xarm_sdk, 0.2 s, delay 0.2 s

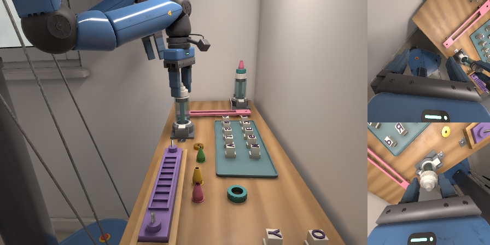R 404 -87 139, 0 0 -100, -79 -61 0, 50. L 402 171 218, 18 -6 -98, 18 -98 10, 94. Base. Camera 170 -747 312, 31 88 -37, 93 -35 -5
right.set_servo_cartesian([403.5, -87.0, 138.6, 180.0, 0.2, -52.2])
right.set_gripper_position(453)
left.set_servo_cartesian([401.6, 170.9, 218.0, 174.3, -9.3, 11.4])
left.set_gripper_position(850)
base.move(0.0, 0.0, 0.0)

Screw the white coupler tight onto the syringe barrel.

right.set_servo_cartesian([403.3, -87.0, 139.0, 180.2, -0.1, -5.0])
right.set_gripper_position(318)
left.set_servo_cartesian([401.4, 170.9, 218.1, 174.3, -9.3, 11.4])
base.move(0.0, -0.1, 0.0)
